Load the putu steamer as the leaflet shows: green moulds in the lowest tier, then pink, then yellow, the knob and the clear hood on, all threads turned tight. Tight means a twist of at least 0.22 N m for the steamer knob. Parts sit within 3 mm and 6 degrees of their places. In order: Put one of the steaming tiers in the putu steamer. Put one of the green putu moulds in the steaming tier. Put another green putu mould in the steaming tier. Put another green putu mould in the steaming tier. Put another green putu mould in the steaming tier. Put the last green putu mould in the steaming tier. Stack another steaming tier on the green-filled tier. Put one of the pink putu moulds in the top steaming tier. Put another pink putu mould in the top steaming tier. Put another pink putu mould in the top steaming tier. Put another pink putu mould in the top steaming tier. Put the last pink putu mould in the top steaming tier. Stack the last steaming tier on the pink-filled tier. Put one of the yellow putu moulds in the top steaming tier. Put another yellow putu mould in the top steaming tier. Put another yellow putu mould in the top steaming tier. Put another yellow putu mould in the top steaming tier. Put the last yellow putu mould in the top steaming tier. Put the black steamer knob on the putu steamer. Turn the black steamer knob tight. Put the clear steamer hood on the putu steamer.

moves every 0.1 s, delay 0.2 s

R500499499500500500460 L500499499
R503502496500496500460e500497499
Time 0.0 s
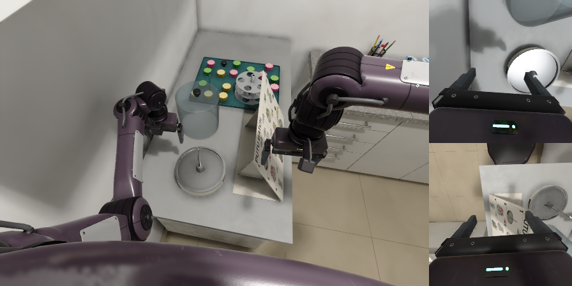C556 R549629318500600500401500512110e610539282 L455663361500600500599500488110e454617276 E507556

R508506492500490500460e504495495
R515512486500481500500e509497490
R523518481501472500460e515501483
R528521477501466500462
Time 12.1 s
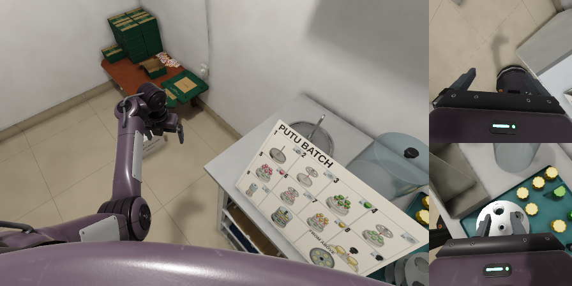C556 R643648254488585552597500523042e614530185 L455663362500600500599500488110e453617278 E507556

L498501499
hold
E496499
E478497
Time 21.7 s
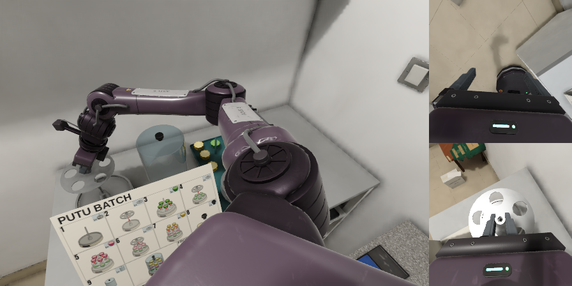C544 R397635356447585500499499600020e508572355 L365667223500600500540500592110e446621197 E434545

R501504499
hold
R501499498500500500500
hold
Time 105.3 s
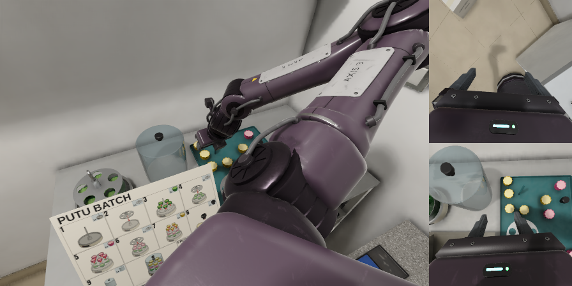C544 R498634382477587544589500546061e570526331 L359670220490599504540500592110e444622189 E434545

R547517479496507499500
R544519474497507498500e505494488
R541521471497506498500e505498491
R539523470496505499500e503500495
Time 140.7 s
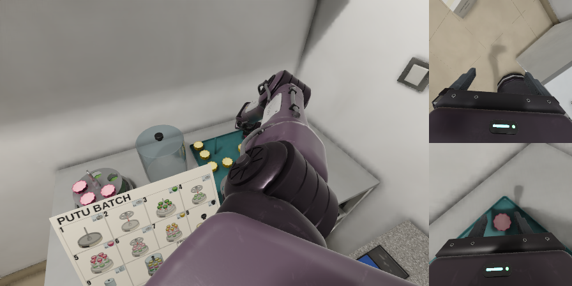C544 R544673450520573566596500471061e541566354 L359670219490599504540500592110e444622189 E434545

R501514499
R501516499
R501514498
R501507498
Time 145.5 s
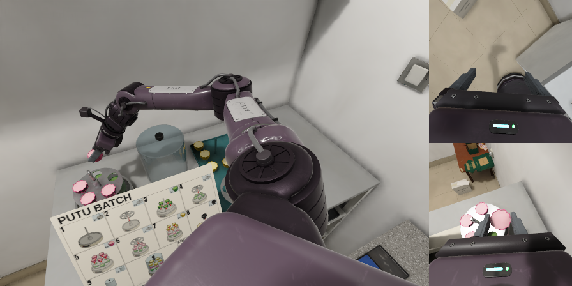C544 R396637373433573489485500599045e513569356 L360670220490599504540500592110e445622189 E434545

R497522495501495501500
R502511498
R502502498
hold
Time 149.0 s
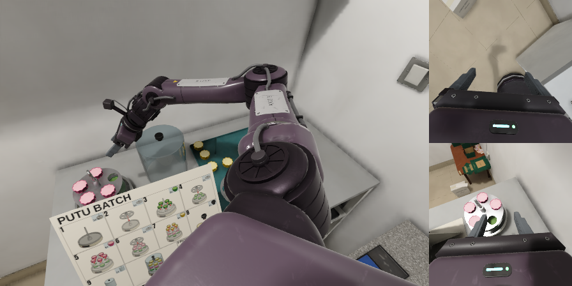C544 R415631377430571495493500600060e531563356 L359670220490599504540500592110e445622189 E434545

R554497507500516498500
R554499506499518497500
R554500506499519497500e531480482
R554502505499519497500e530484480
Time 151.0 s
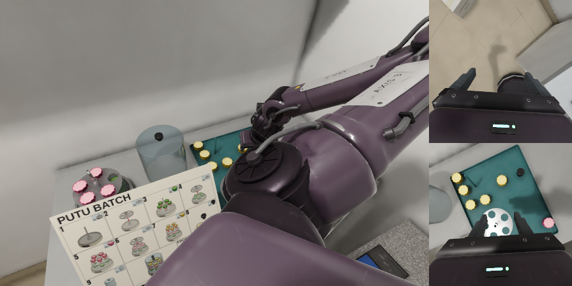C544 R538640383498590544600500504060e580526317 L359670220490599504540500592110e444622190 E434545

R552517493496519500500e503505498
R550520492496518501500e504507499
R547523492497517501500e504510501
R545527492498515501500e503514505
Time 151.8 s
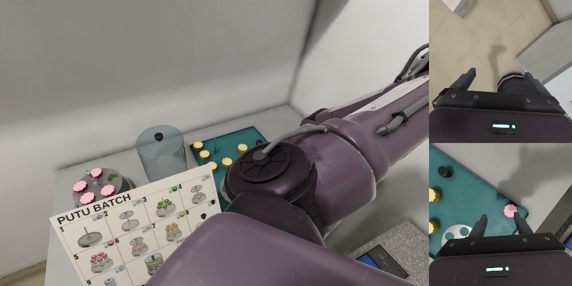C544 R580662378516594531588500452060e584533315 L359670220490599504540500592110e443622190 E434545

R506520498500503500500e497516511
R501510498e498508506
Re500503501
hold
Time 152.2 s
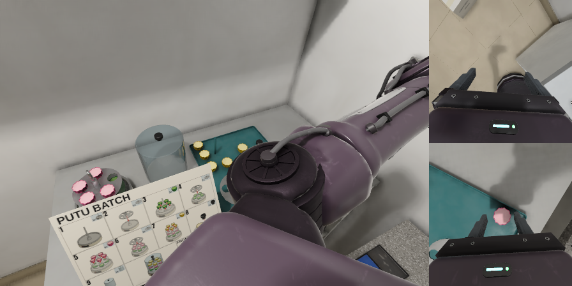C544 R586674377519594529583500444060e583543320 L359670220490599504540500592110e443622189 E434545

R501499499
R501501499
R501507499
R501513499500501500500
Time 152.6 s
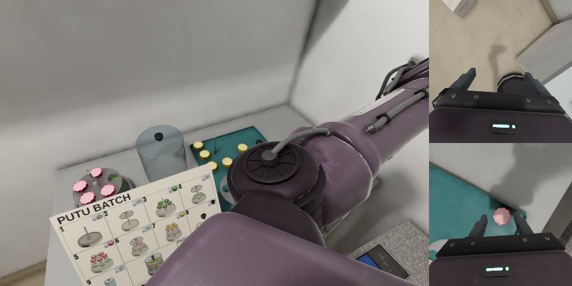C544 R586674377519594529583500444060e584543321 L359670220490599504540500592110e443622190 E434545

R501515499
R500514499
R501508499
hold
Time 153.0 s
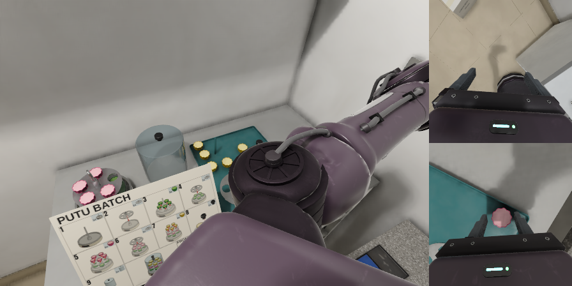C544 R586681377519594528582500443060e583547323 L359670220490599504540500592110e443622189 E434545

hold
R500499498500501500481
hold
hold
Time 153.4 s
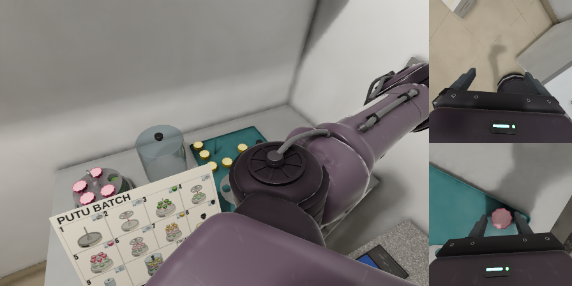C544 R586682377519594528582500443060e582549324 L359670220490599504540500592110e443622189 E434545

hold
R501499499
hold
R501497499
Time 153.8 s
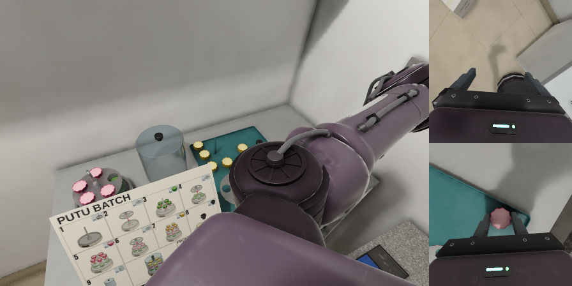C544 R586682377520594528582500443046e582549324 L359670220490599504540500592110e443622189 E434545

R500489499500500500494
R498479498
R492468499500498500500e505480487
R483459500500497500500
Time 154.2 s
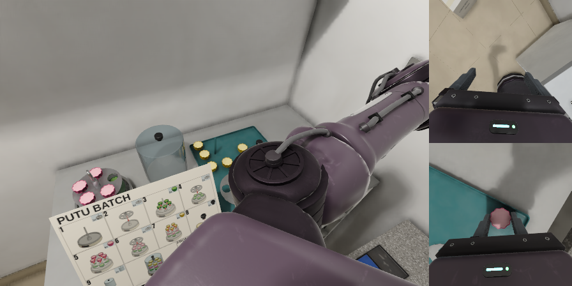C544 R586679377520594528582500443046e582547323 L359670220490599504540500592110e443622189 E434545

R472459501500495500500
R463464502500492500500
R457470503500490500500e498486496
R454474503500489500500e498492499
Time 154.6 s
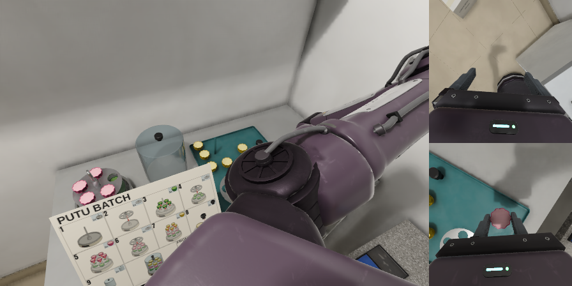C544 R576662378518594529586500448045e583536318 L359670220490599504540500592110e443622190 E434545

R452477502500488500500
R451480502500487500500
R450482501500485501500
R450483501500484501500e494503511
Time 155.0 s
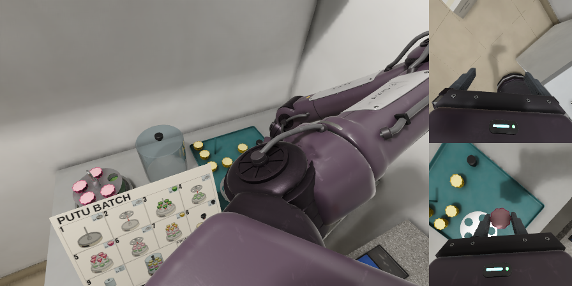C544 R555651379513594532593499464045e582531317 L359670220490599504540500592110e443622189 E434545

R449484501500484500500e494507514
R448485501500484500500
R448487500500483500500
R448488499500482500500
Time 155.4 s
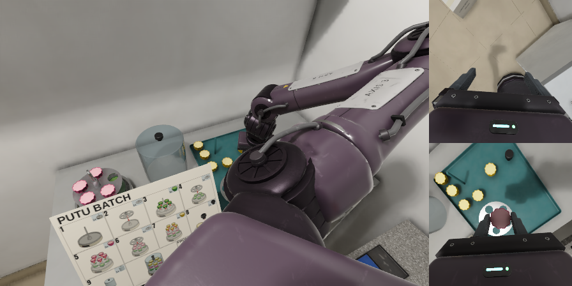C544 R532643380504594534599500488045e580532322 L359670220490599504540500592110e443622190 E434545

R449487498500482500500
R449488497500482501500e486515521
R449489497500482501500
R449488497501483500500
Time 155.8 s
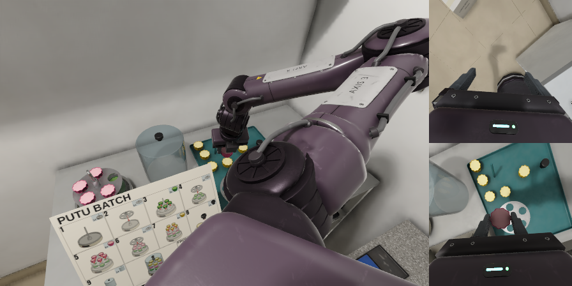C544 R509638380495594534599499516045e574535331 L359670220490599504540500592110e444622189 E434545

R448489496501483500500
R447490494500482500500
R448490493500482500500
R449491493500483500500
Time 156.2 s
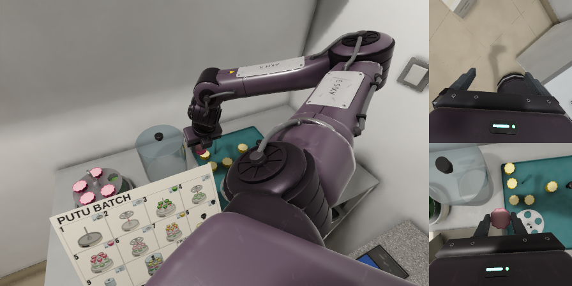C544 R485634379486594531591500542045e565542341 L359670220490599504540500592110e444622189 E434545

R448492492500484501500
R448493491500485501500
R448494491501485500500
R448496491501486500500
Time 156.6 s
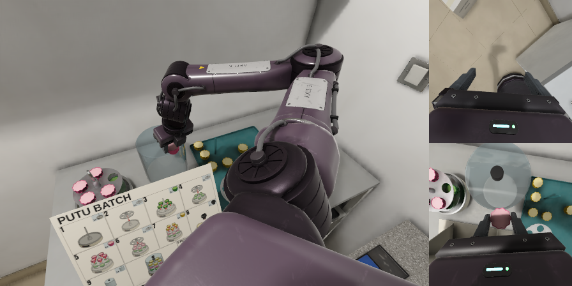C544 R462630376478594526576500564045e552551351 L359670220490599504540500592110e444622189 E434545

R448500490500487500500
R449503489500488500500e454516507
R450507490501490501500
R451512490501491501500
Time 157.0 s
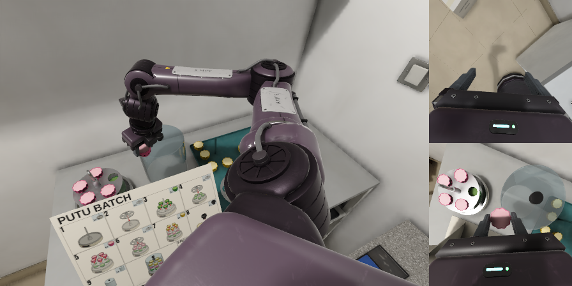C544 R441630372474594521563500578045e533561356 L359670220490599504540500592110e444622189 E434545

R455520489500492500500
R458526490500494500500
R465533492501496501500
R474536494501497501500
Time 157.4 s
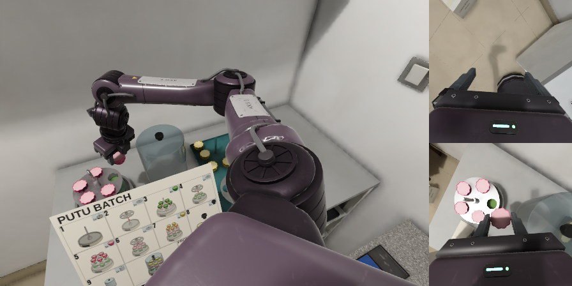C544 R417637368471594517550500587045e513566357 L360669220490599504540500592110e445622190 E434545

R487530496
R497521498
R502511499
hold
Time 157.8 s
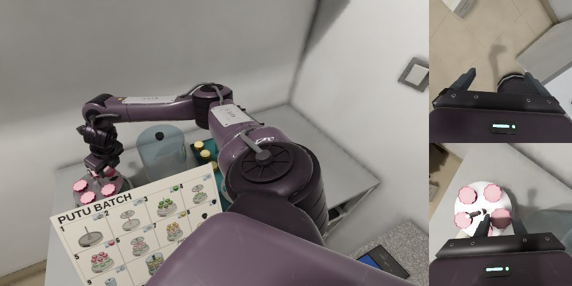C544 R407651366470594516546499589045e502573353 L360669220490599504540500592110e445622190 E434545

hold
hold
R501504500499500500500
R502509500
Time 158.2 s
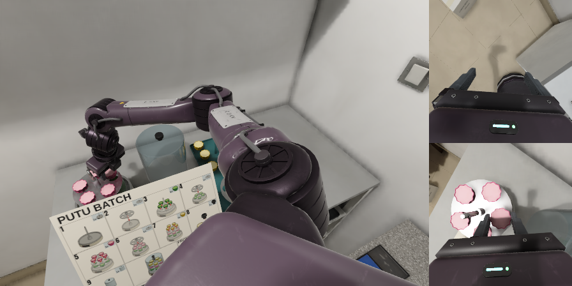C544 R407653366470594517546499589045e502574353 L360669220490599504540500592110e445622190 E434545

R502510500
R502508499500500500511
R501504498
R501501498
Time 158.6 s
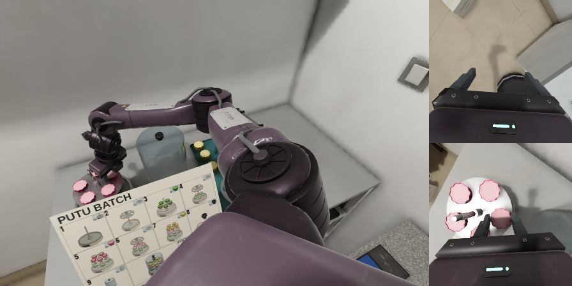C544 R407657366470594516546500589045e502575352 L360669220490599504540500592110e445622190 E434545

R501499499
hold
hold
hold
R501490498501500500504
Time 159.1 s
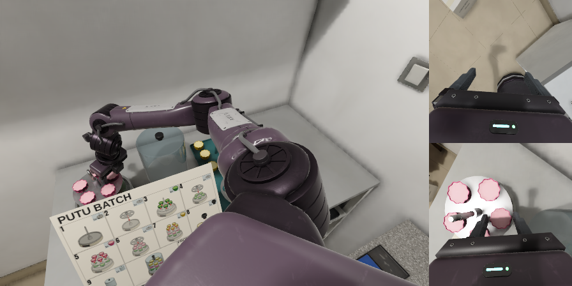C544 R407658366470594515546500589056e501576352 L360669220490599504540500592110e445622190 E434545

R502479498
R507467500501502502500
R516460504502504503500
R527460508503506504500
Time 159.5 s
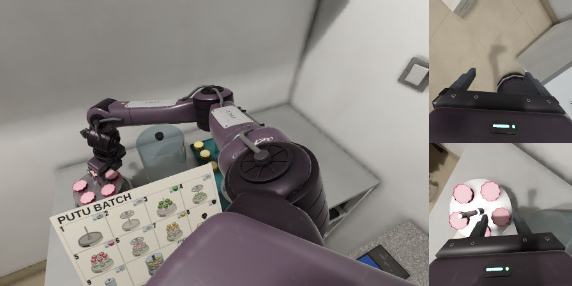C544 R408652366470594516547500588060e502574353 L360669220490599504540500592110e445622190 E434545

R535466511503508505482
R541472512503509505500
R545478513503508505500
R546484513503507504500
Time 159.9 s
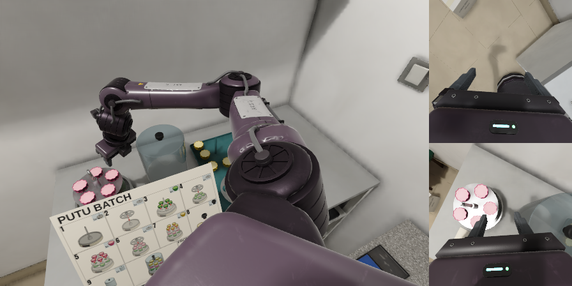C544 R420636371465590524556499583060e516568357 L360669220490599504540500592110e445622190 E434545

R548489512502507503500
R549493512502507502500
R550498512501506501500
R550501510501506501500
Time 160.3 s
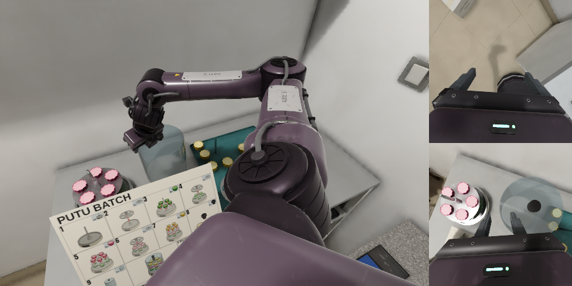C544 R441630377463587532565500576042e538559355 L359669220490599504540500592110e444622190 E434545

R550503509501506501500
R551506508501506501500
R551508507500506501500
R551508506500505500500e525481478
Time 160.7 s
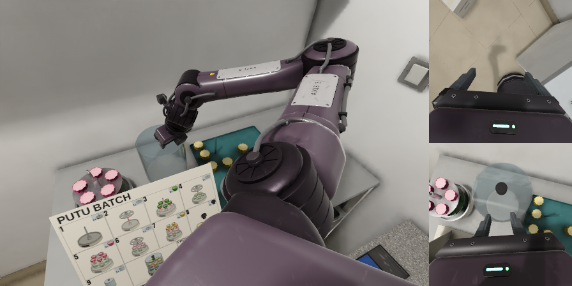C544 R463631382465586537572500569042e556547348 L359669220490599504540500592110e444622190 E434545

R551508504500505500500
R551510501500506500500
R551512498500506500500
R548516494500506500500
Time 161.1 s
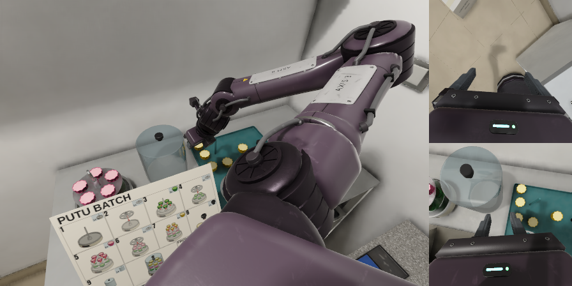C544 R486635385468586540578500563042e569537337 L359670220490599504540500592110e444622189 E434545

R546519491500507500500e510492485
R544523487501507500500e507496489
R541527485501507500500e503499495
R537532483501508500500e500505502
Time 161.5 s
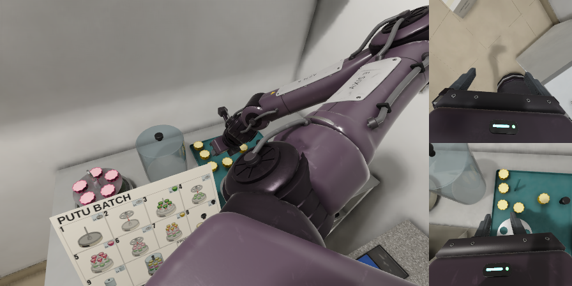C544 R507643383472586543584500554042e574530329 L359670220490599504540500592110e444622190 E434545

R532535483501508501500e497511509
R525538486501507501500e493518517
R519539489501506500500e489523522
R511531493501504500500
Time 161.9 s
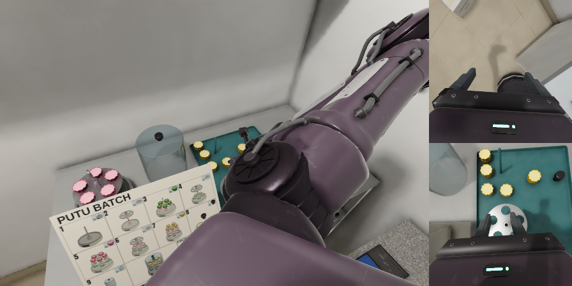C544 R523659376477585547590500544042e575532329 L359670220490599504540500592110e443622190 E434545

R504520497
R501510498e489507512
Re494502506
hold
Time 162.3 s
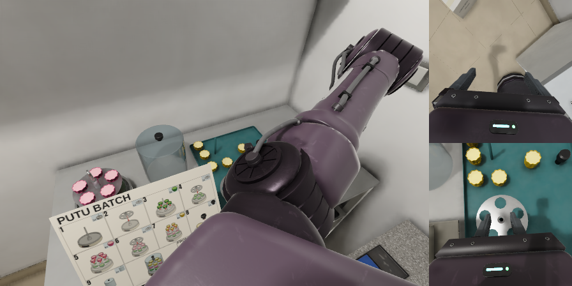C544 R526671374479585549592500540042e570540337 L359670220490599504540500592110e443622189 E434545

hold
R500505499
R500511499e489509511
R499517500e480513518
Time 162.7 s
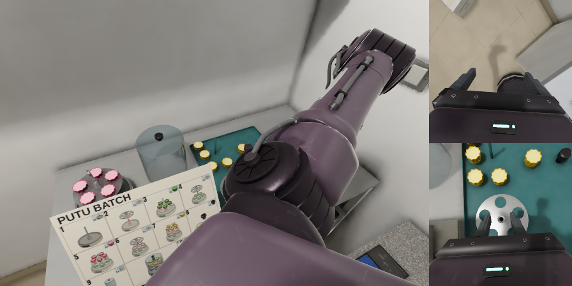C544 R526672374479585549592500540042e569541338 L359670220490599504540500592110e444622190 E434545

R500521500e476517520
R500518499
R501512498
R501506498
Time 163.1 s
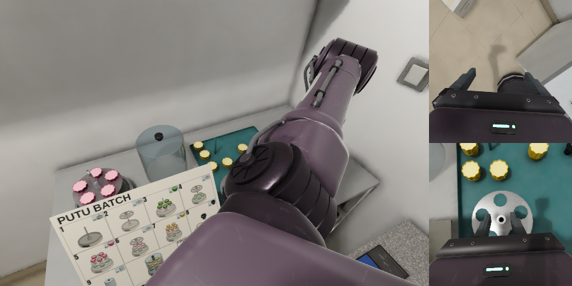C544 R526680374479585549592500540042e561546345 L359670220490599504540500592110e444622189 E434545

R501501498
hold
R501499499500500500472
hold
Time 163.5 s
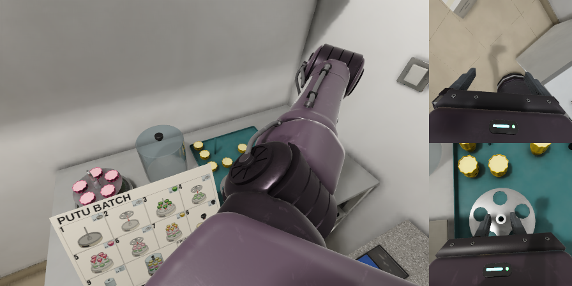C544 R526683374479585549592500540042e558549347 L359670220490599504540500592110e444622189 E434545

R500499499
hold
hold
hold
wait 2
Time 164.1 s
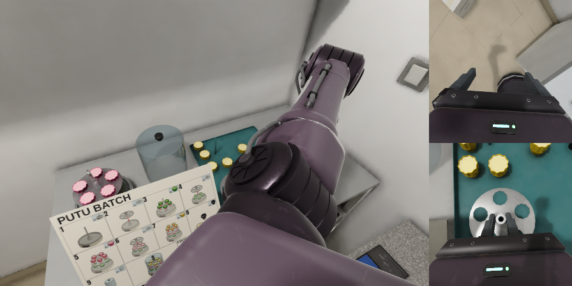C544 R526683374479585549592500540024e558549347 L359670220490599504540500592110e444622189 E434545

R501497499500500500493
R501489499500500500504
R500478499e507481493
R497465502e513470486
R493454506
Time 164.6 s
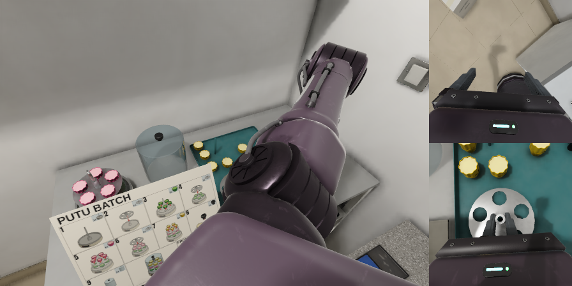C544 R526681374479585549592500540020e560547346 L359670220490599504540500592110e444622189 E434545

R487450510
R482452513
R476455514500498500500
R471457514500496500500e509487484
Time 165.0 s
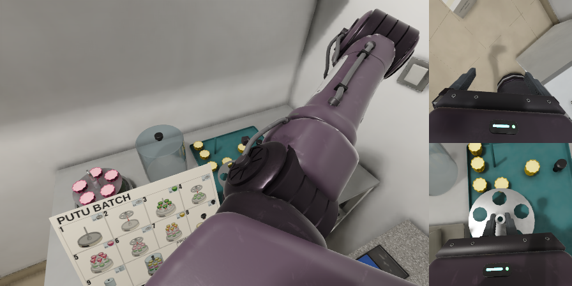C544 R523662377479585549592500540020e567532337 L359670220490599504540500592110e444622190 E434545

R466460511500495500500
R462464508500493500500
R458468504501491500500
R453471500501490501500
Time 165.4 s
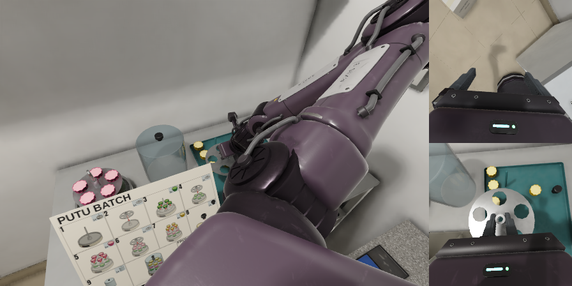C544 R510644383477585547590500545020e571525330 L359670220490599504540500592110e444622189 E434545

R451475496500488501500
R451478494500487500500e491516517
R450480492500486500500e488521520
R449482490500485500500
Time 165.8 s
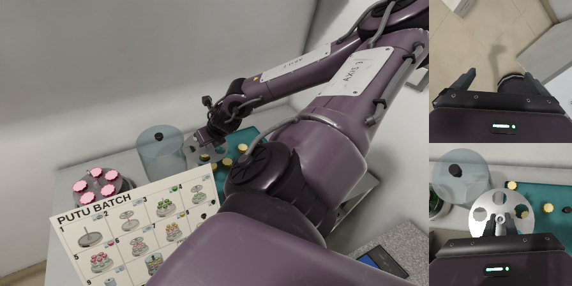C544 R490631384469585543581500558020e569527333 L359670220490599504540500592110e444622189 E434545

R449483487500484500500
R449484486501483501500
R449485485500483501500
R449485484500482500500
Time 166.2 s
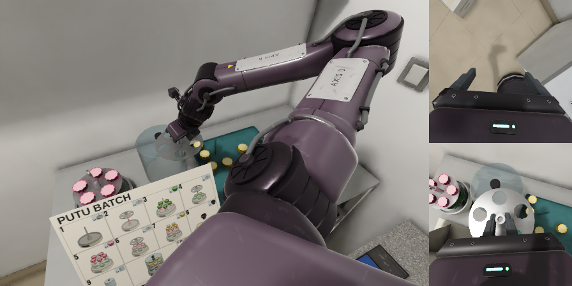C544 R467623380461585535566500575020e563536342 L359670220490599504540500592110e444622189 E434545

R450485483500482500500
R450486483500482501500
R450487481501482501500
R450490480501482500500e450534513
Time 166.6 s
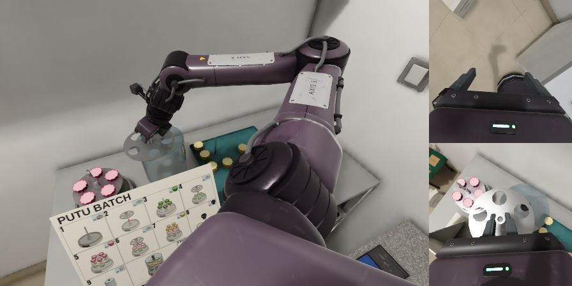C544 R444617373452585522542500591020e551549351 L359670220490599504540500592110e444622189 E434545

R450494480500483500500
R450498480500483500500
R453507480500484500500
R456516481500485501500
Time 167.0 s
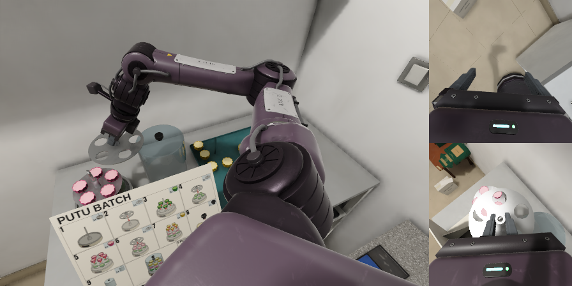C544 R421613365448585508516500599020e530563357 L359670220490599504540500592110e444622189 E434545

R463527485501486501500
R472533489501487501500
R485530494500492501500
R496522497500497500500e491511495
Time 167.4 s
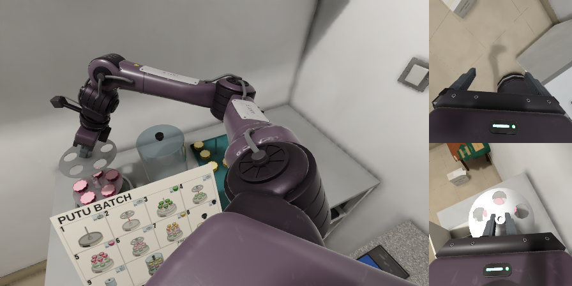C544 R401621358447585496491500600020e511571355 L360670220490599504540500592110e445622190 E434545

R502511499e495507497
Re496504498
hold
hold
